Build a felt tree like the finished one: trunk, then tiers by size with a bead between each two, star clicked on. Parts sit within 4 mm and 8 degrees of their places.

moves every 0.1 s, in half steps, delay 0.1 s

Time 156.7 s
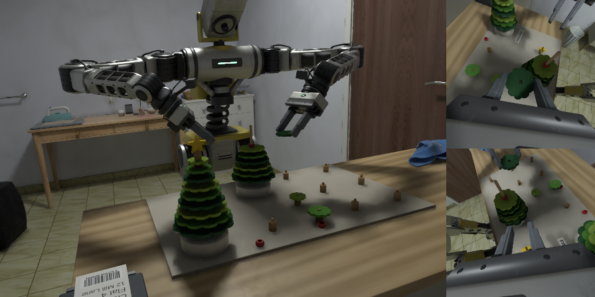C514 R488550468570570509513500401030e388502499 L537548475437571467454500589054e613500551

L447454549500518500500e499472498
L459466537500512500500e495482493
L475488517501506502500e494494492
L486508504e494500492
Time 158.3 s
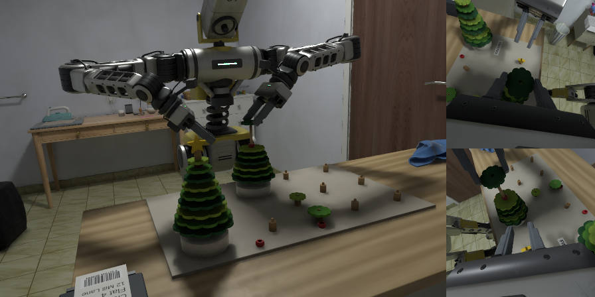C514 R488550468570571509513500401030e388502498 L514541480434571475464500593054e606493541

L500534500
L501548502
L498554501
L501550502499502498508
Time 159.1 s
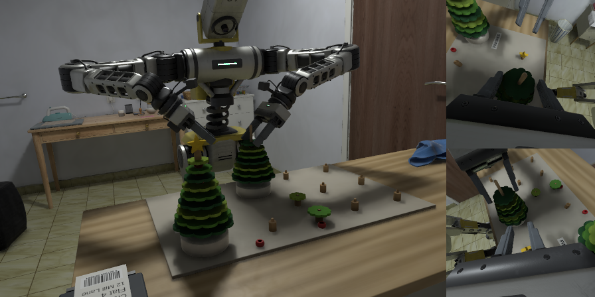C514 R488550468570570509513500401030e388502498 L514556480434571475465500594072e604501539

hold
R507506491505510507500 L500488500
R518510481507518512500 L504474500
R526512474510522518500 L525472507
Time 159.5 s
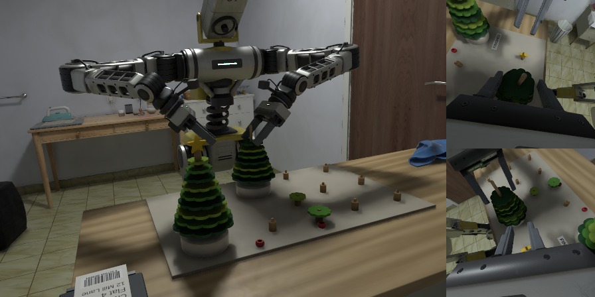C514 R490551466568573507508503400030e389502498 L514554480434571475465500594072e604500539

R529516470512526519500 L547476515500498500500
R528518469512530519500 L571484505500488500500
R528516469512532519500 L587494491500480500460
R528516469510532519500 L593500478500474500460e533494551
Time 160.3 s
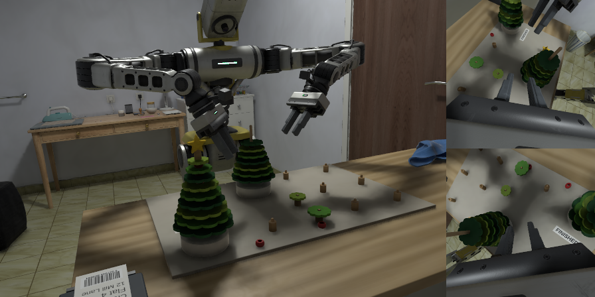C514 R502558453546589493461513409030e408500481 L544550476442571459442500581030e616497556

R529516466502536514500
R527516467499536513500
R525516466497536512500
R519518462496536510500
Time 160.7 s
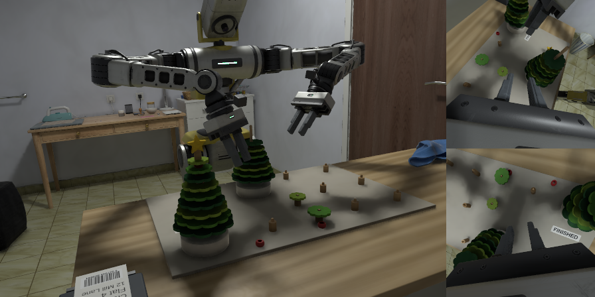C514 R508562445533593483437508423030e421499476 L546550475443571457440500580030e616497558

R515520459493536509500
R507522456491536508500e547496489
R504524453490536507500
R501524452489536505500 L500500500
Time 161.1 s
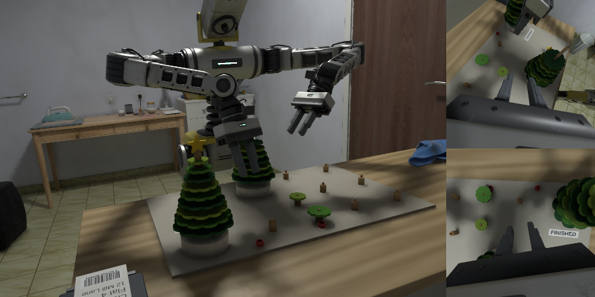C514 R511566436520594471418499443030e432498473 L546550475443571457440500580030e616497558

R501526452486536504500
R501526452484534503500
R501524452483534501500
R501522452482534499500
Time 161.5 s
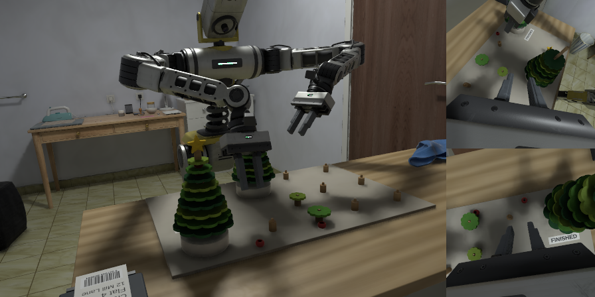C514 R512572425508590457406492467030e441501472 L546550475443571457440500580030e616498558

R499522452480532498500
R499522452478530494500
R502524454477530492500
R502522454476528490500
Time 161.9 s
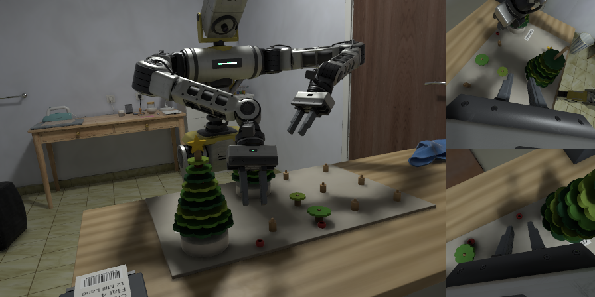C514 R512577414498582443401492492030e449506472 L546550475443571457440500580030e616498558

R503520455476526490500
R501516462480522493500
R503514471482518494500
R501516482
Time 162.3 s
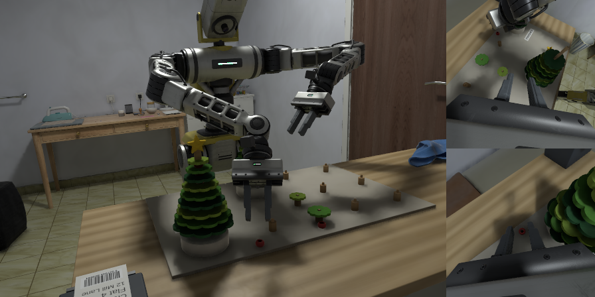C514 R512581405491573432401499511030e458512474 L546550475443571457440500580030e616498558

R501518493497502499500
R498510496
R500504500
hold
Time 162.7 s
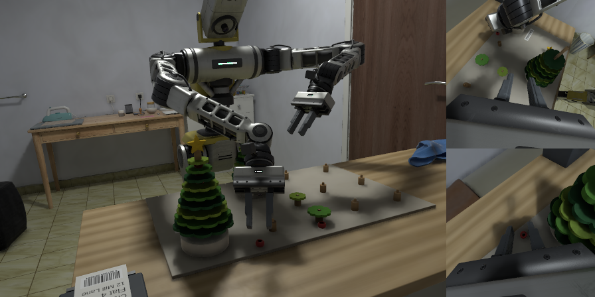C514 R512584404490571430401500514030e461515475 L546550475443571457440500580030e616498558

hold
R500516500
R500532500
R501538502
R500534500
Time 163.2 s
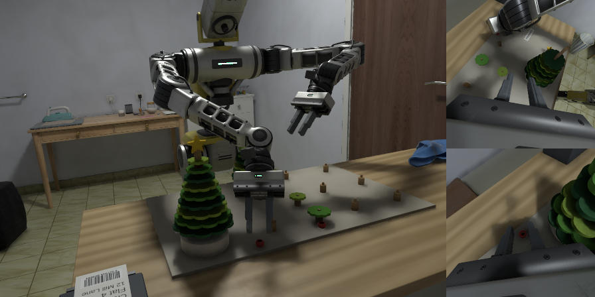C514 R512587404490571430401500514030e462517476 L546550475443571457440500580030e616498558

R500524500
R500512500
hold
hold
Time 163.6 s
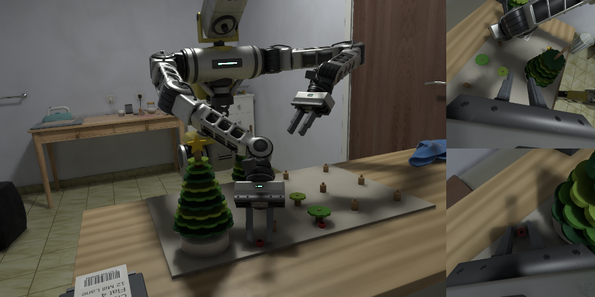C514 R512593404490571430401500514030e464521478 L546550475443571457440500580030e616498558

R500500500500500500483
hold
hold
hold
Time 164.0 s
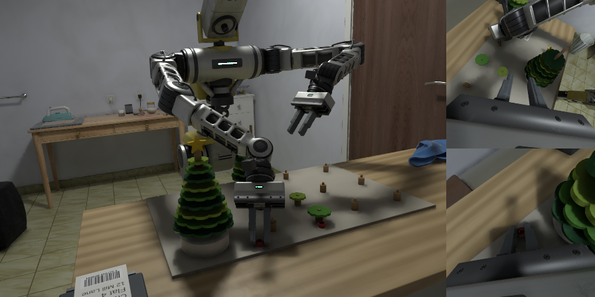C514 R512593404490571430401500514017e464521478 L546550475443571457440500580030e616498558

R500500500500500500494
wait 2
R501470502 L501514478500492500500
R502442504500496500500 L502528454500484500532
R501438517500484500500 L503542436500480500500
R500448535500472500500e434448478 L507548423500476500500
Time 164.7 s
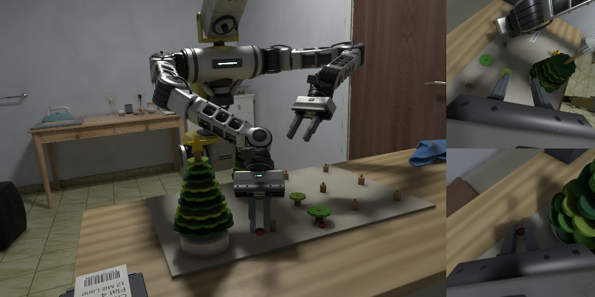C514 R513585405492571430401500511017e461517476 L547554469447571453434500575059e615498555

R501458543500466500500 L506552417500472500500
R502466547500464500500 L507552414499472498500
R501472548500462500500 L508554416500472500500
R501470548500462500500 L508552416500472500500
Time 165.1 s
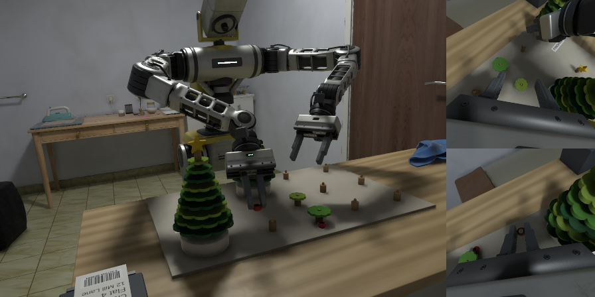C514 R513576414511570430401500485017e446507472 L548566450457571444421500561062e607502542

R502470547500462500500 L508552416499472498500
R503470549503462501500 L507550419499472498500e434526446
R502470547503464501500 L506542432500476500500e441526458
R501470548500464500500e454472509 L505532450498484501500e453526470
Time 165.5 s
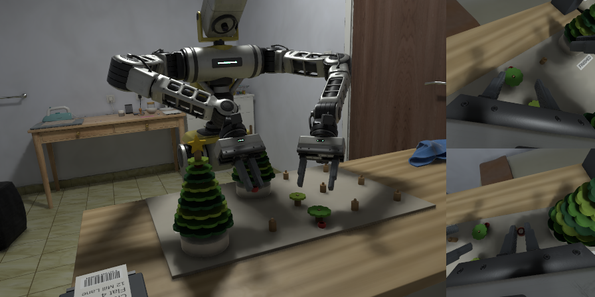C514 R513569425530571436409500458017e433501473 L549577433469571437410500544062e594508530

R501470549500462500500e453470511 L504526472500490500500
R501468549500462500500e455472512 L502520488499496498500
R501470549500464500500e464472513 L500512496
R502472551500464500500e467470514
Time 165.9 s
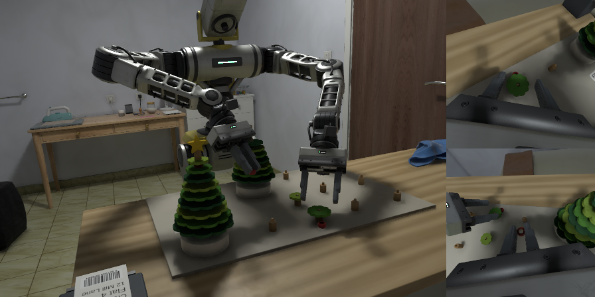C514 R513562436547571447425500434017e423495475 L550582428473571435408500538062e586513526

R500470552500464500500 L500500500
R500468550502464499500
R498470551502462499500
R500470550500462500500e472476516
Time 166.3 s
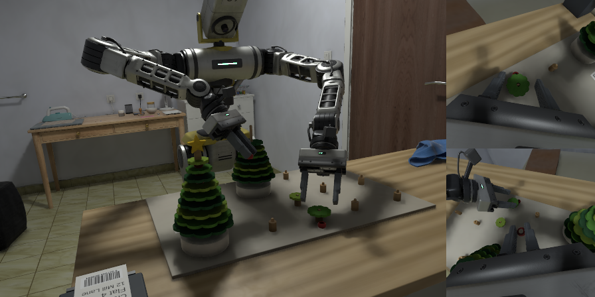C514 R513555447560571462446500416017e416489478 L550582428473571435408500538062e587513526

R500470550500464500500e474486515
R498470553500464500500e474488515
R497470554500462500500e472498516
R498468553500462500500e478500514
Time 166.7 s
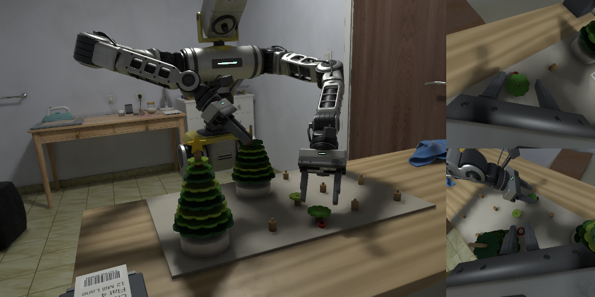C514 R513549459568570479471500404017e410485482 L550582428473571435408500538062e586513526

R497470554500462500500e481504512
R497470554500462500500
R497472554500462500500
R496472552500462500500
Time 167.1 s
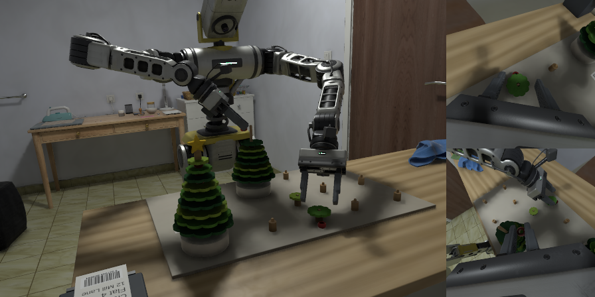C514 R512542470571570499499500400017e405485485 L550582428473571435408500538062e586513526

R495474545500468500500
R497482534500476500500
R501498519501486502500
R506512508
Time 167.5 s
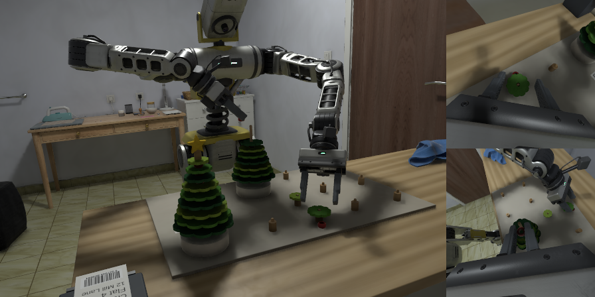C514 R511537479570571514520500402017e403487486 L550582428473571435408500538062e586513526

R503512503500500500500
hold
hold
hold
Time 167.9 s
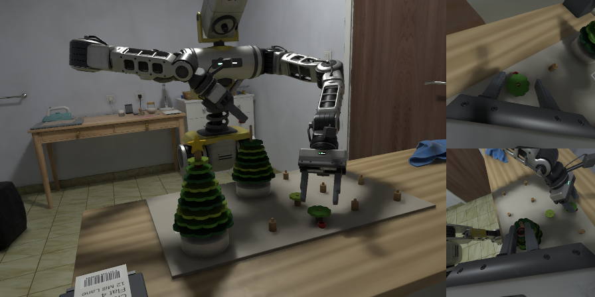C514 R512539479569571515521500402017e404488485 L550582428473571435408500538062e586513526

R513502501500500500508 L500510500500500500497
R526502504 L500520500
R526504506 L500524500
R522504506 L500522500500500500497
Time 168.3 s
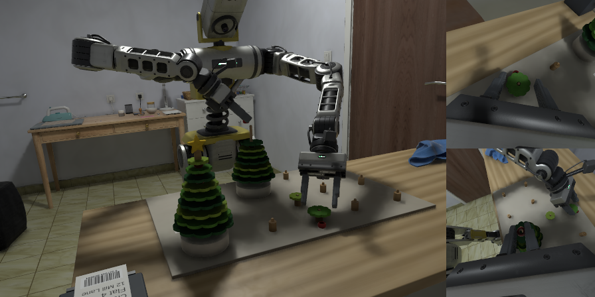C514 R515539480569571515521500402018e406487483 L550585428473571435408500538059e586515526

R512510503 L500520500
R503520501 L502516499500500500497
R500532500 L500510500
R500540500e508508494 L499504498500500500497
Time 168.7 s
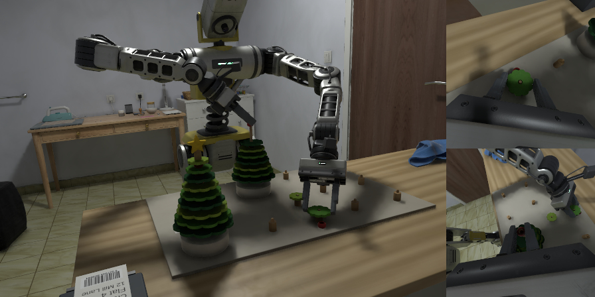C514 R517542481569571515521500402018e409487482 L550589428473571435408500538053e584518526

R500544500
R499542498
R499530498 L500500500500500500497
R500516500500500500512
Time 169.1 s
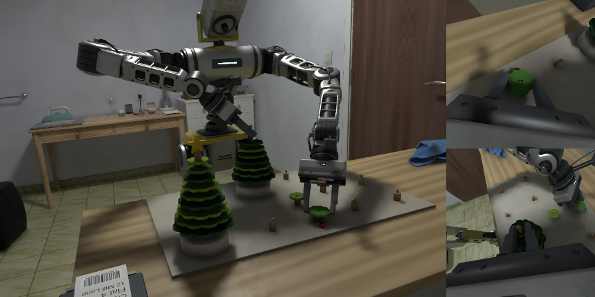C514 R517552481569571515521500402018e411490480 L550589428473571435408500538050e584519526

L500498500
R500502500 L500494500
L500488500500500500497
L499480503500502500496
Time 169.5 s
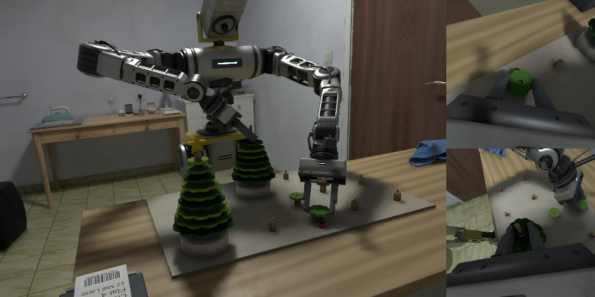C514 R517553480569571515521500402030e411491480 L550588428473571435408500538048e584518526

R498490501 L496462510500506500508
R496480500 L490444524500510500500
R479478496 L478434551500520500508
R456482488 L465434576501530502500
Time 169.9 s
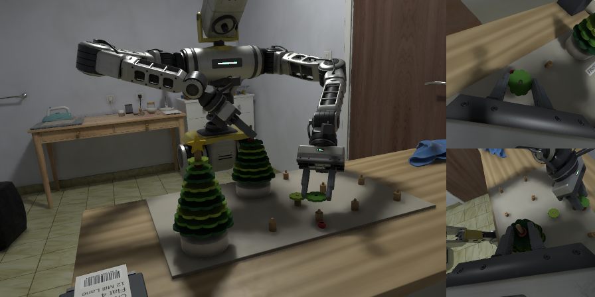C514 R516550480569571515521500402030e410490480 L548579431469571436410500544046e589512527

R434490478500504500500 L460436584501536502500
R421500468500506500500 L459434587500538500500
R418506461500508500500 L459434587500538500500
R422506459500510500500 L459434587501538502500
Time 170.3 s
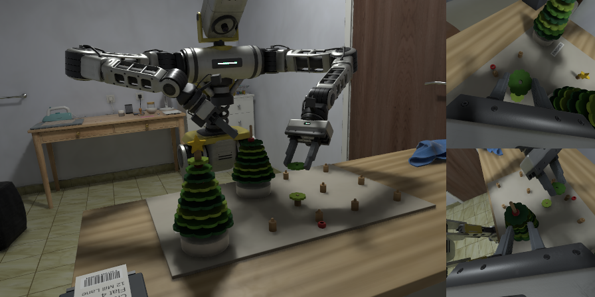C514 R501549475570571512517500402030e398493488 L540564450454571446424501565045e601503536

R435506465500508500500 L461434588503538501500
R450506474500506500500 L461434588500538500500e527474532
R472504486 L461434588500538500500
L462436585501536502500
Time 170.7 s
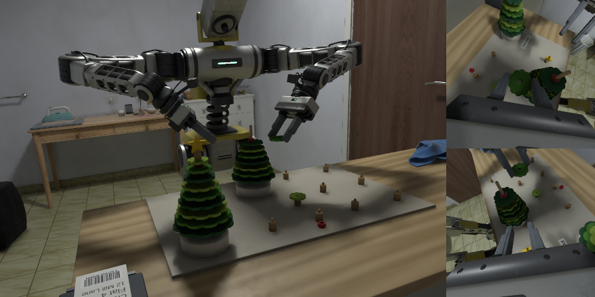C514 R488550468571570509512500401030e389496497 L531550469441571461445501584045e608498544

L468446572501530502500
L474460557502524499500
L481484532502516499500
L487506510
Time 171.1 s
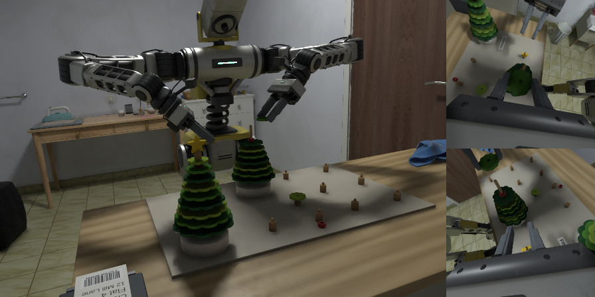C514 R488550468570571509512500401030e388496498 L525539483435571474463500593045e612494549

hold
hold
hold
L478502490
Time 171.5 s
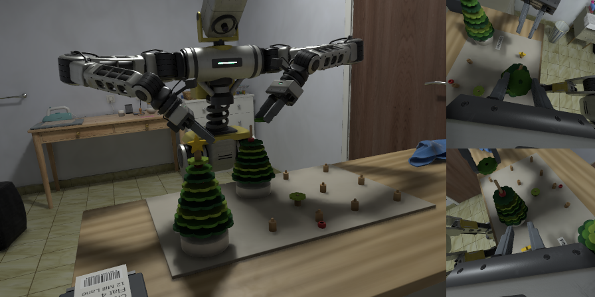C514 R488550468570571509512500401030e388496498 L524541484434571475465500594045e611495548

L457504481
L453504481
L461504484
L477512492e487494484
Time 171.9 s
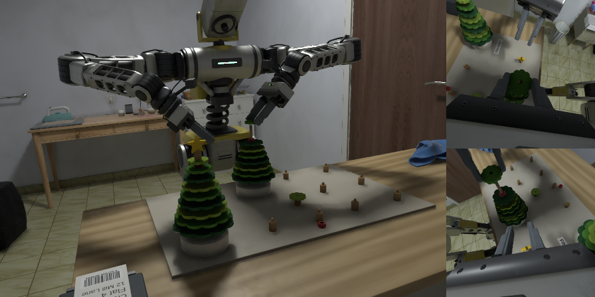C514 R488550468570571509512500401030e388496498 L516541480434571475465500594045e607495542

Re504496498 L495522498
L500538500
L500558500500500500500
L497546499
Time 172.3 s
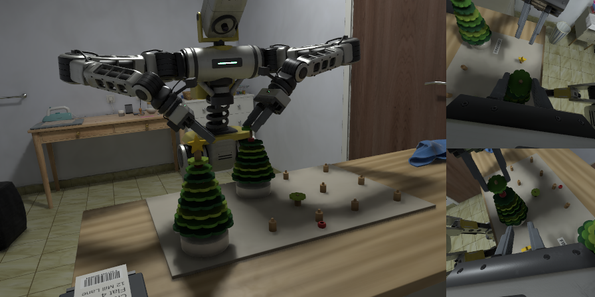C514 R488550468570571508512500401030e388495498 L514548480434571475464500593045e605495539

L500522500500500500516
hold
L500502500
hold
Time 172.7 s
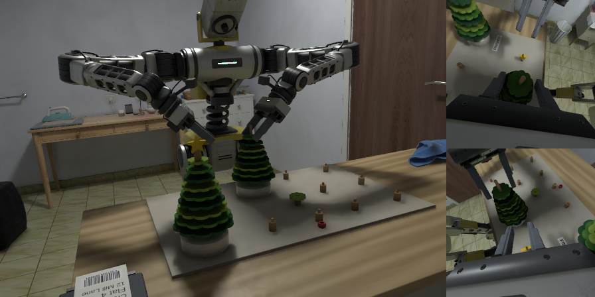C514 R488550468570571509512500401030e388495498 L514552479434571475465500594061e604499539

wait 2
L500488500
L503474501
L524472510500498500500
L549478514500496500500
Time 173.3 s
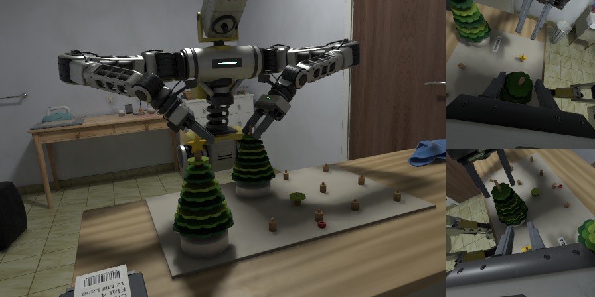C514 R488550468570571509512500401030e388495498 L514549480434571475465500594061e605497539

L573490504500488500500
L587502489500480500469
L591512479500474500500
L589518473500472500500
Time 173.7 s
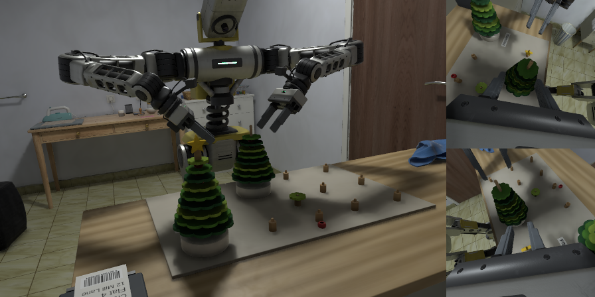C514 R488550468570571509512500401030e388495498 L529547480436571469456500590056e612497550

L575516477500476500500
L556510483500482500500
L528506490500490500500
hold
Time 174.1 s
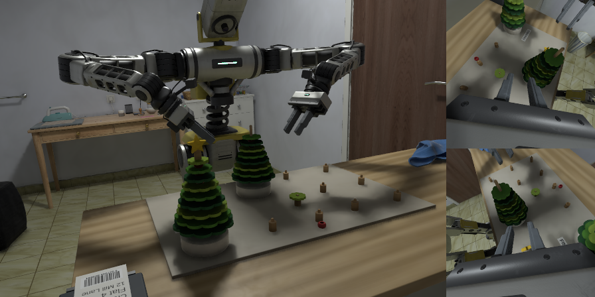C514 R488550468570571509512500401030e388495498 L545550476443570458441500581030e616498557

hold
L500500500
R500496500 L500496500
R500480500 L500478500
R500458500 L500456500
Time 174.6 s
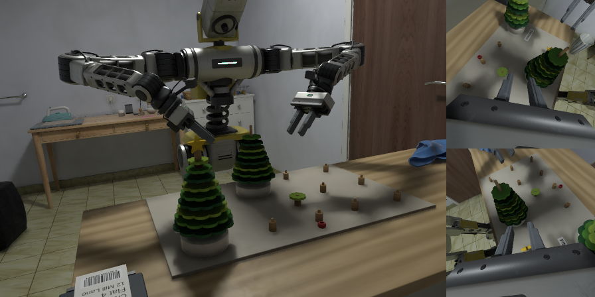C514 R488550468570571509512500401030e388495498 L546550475443571457440500580030e616498558

R500436500 L500436500
R500424500 L500424500e500462504
R500432500 L500432500
R500448500 L498448501
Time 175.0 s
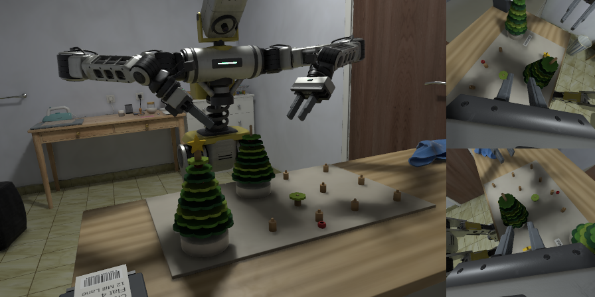C514 R488537468570571508512500401030e387493499 L546537475443571457440500580030e617493559

R500472500 L500472500
hold
hold
hold
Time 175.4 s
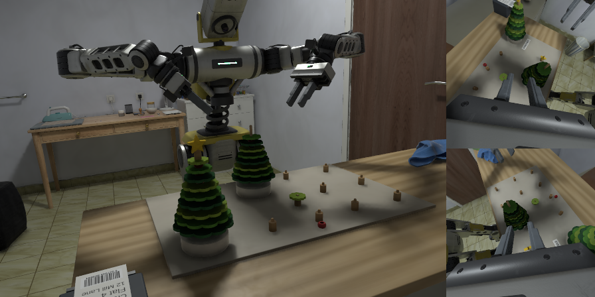C514 R488530468570571508512500401030e387492500 L546530475443571457440500580030e616490559

hold
B499500499
B498500489
B496500472
L496500500 B493500455
B491500445
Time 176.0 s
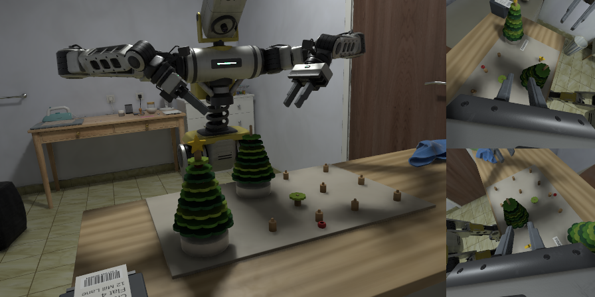C514 R484530469571571506508500400030e384492504 L542530474442570460443500582030e615490555

B491501444
R498500501 L500500500 B492501452
R500500500 B495500467
R502500499 L502500499 B498500486
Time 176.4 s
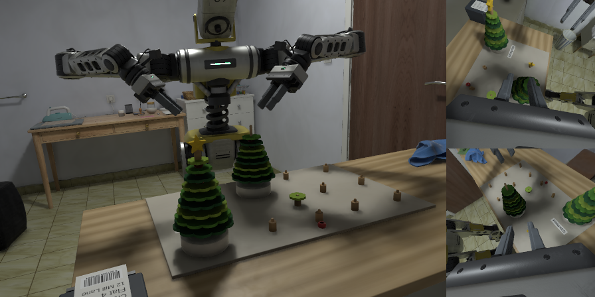C514 R465530475571570494492500400030e372492527 L523530471436571470457500590030e609490539

R504500498 L504500498
hold
hold
L498500501
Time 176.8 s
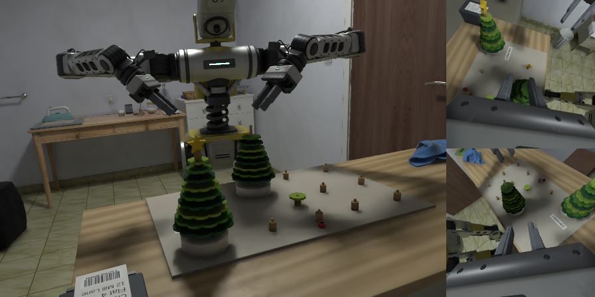C514 R463530476570571493490500401030e371492530 L521530471435570471459500591030e608490537

hold
hold
L510518483500490500500
L519536462500478500500
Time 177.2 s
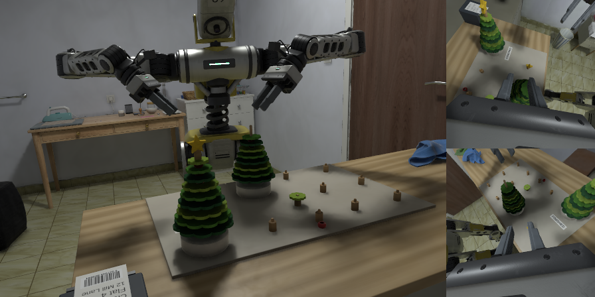C514 R462530476570571493490500401030e371492530 L521530470435570470458500591030e608490537

L528552447500470500500
L533560438500464500500
L537564434500462500500
L538564436500462500500
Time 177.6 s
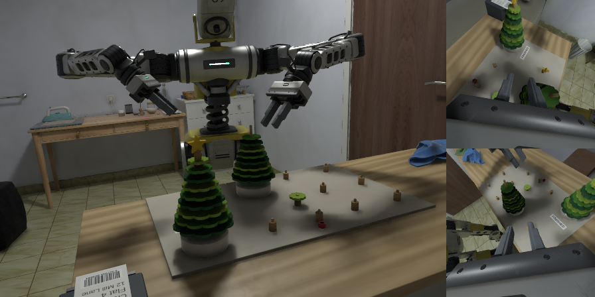C514 R462530476570571493490500401030e371492530 L527542458444571456438500579030e606492535

L538564436500462500500
L536564437500462500500
L536564437499462498500
L538564436499462498500
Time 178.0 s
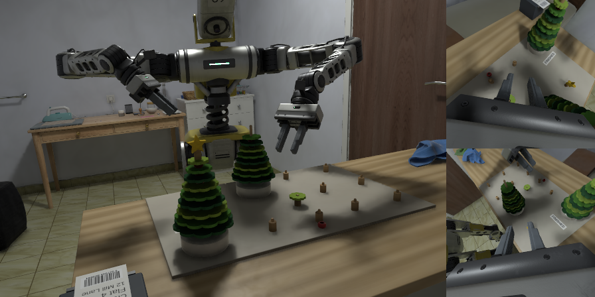C514 R462530476570571493489500401030e371492530 L535557444459571443419499558030e602496530

L538562436500460500500e469538472
L539562438498460501500e463540470
L539562438498462501500
L538562441500462500500
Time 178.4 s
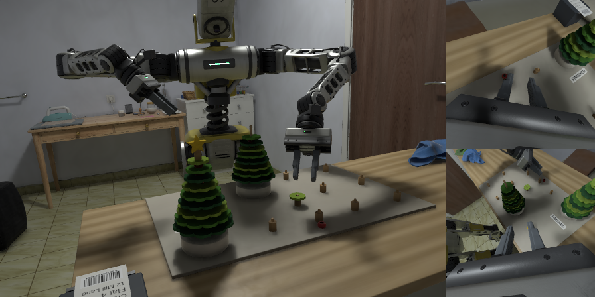C514 R462530476570571493489500401030e371492530 L543571430477571433405500532030e595504523

L533554449499468498500
L527542460499476498500
L514528477500486500500
L502520490500494500500
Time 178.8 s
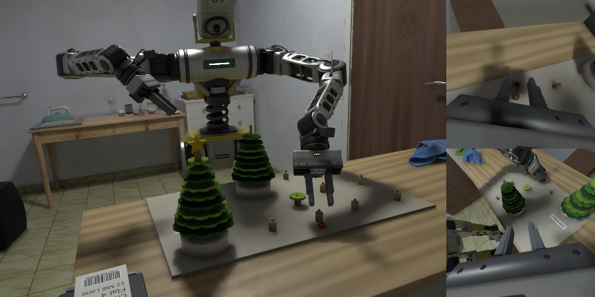C514 R462530476570571493489500401030e371492530 L550582420492571430401500512030e586513518

L498512496
hold
hold
hold
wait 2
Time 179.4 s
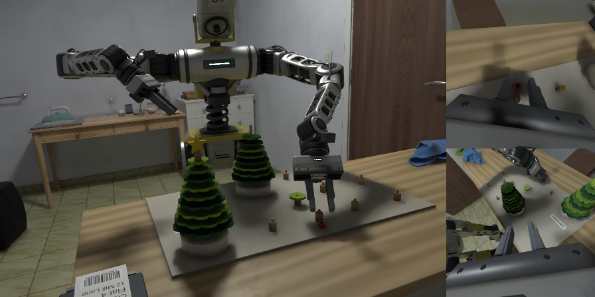C514 R462530476570571493490500401030e371492530 L550584420493571430401500510030e584515517

L502498499
hold
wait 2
L500516500
L500532500
